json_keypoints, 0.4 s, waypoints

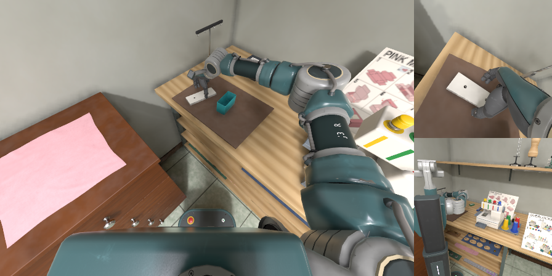R 697 27 55, 0 0 -100, 86 52 0, 74, tips 15 2 125, 24 92 125, 6 91 126, -10 40 66, -21 39 60. Base. Head 0 59. Camera 123 -2 537, 51 0 -86, 0 -100 0
{"arm": {"points": [697.1, 26.8, 175.0, 656.4, 2.3, 55.1, 737.3, 51.0, 54.9], "thumb": [14.7, 2.1, 124.5], "index": [23.6, 91.5, 125.4], "middle": [6.4, 91.5, 125.7], "ring": [-9.7, 39.8, 65.5], "little": [-20.9, 38.8, 59.5]}, "base": [0.0, 0.0, 0.000], "head": [-0.001, 1.027]}

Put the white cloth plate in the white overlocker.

{"arm": {"points": [697.0, 26.9, 172.9, 656.5, 2.2, 53.0, 737.1, 51.7, 52.9], "thumb": [14.8, 1.3, 124.5], "index": [23.5, 91.1, 125.4], "middle": [6.4, 91.7, 125.7], "ring": [-9.7, 39.8, 64.9], "little": [-20.6, 38.9, 59.6]}}
